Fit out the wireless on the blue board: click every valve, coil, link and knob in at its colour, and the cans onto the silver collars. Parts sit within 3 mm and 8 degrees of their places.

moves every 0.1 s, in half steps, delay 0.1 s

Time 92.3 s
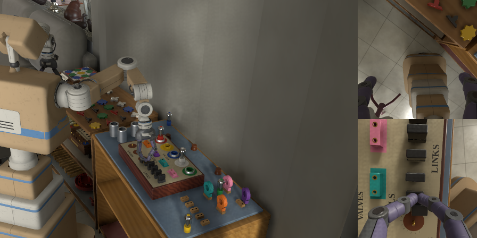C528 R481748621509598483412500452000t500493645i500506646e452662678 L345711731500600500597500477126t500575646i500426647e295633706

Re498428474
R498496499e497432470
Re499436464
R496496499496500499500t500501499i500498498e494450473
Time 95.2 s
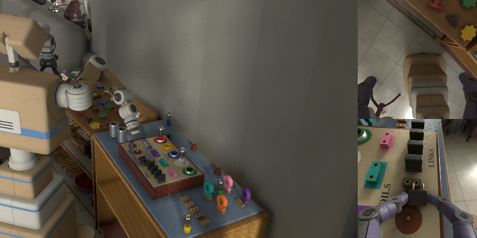C528 R476753627535574442414500448025t500479646i500521647e413670693 L345711731500600500597500477126t500575646i500426647e295633706

Rt500530484i500457474
R498496499
R498488499502500501500
R499480497505500504500t500526487i500460477
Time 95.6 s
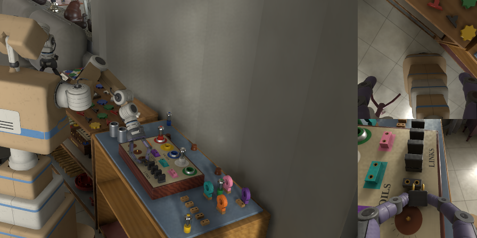C528 R476753627535574443414500448023t500481645i500520646e413669693 L345711731500600500597500477126t500575646i500426647e295633706

R499480496516500509500t500520491i500467484
R499484496527500515500t500514495i500476490e565432481
R501486496532502519500t500513496i500478492
R503488499532502519500
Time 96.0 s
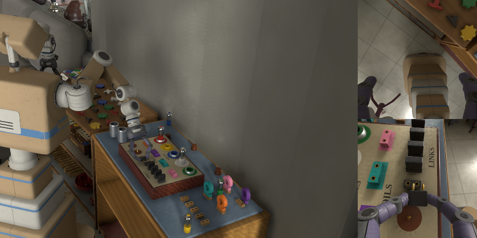C528 R476750627529582452414500448023t500480645i500520646e421660691 L345711731500600500597500477126t500575646i500426647e295633706

R501488498532502519500t500514495
R501488498532500519500
R501488496532500519500
R503488497532502519500
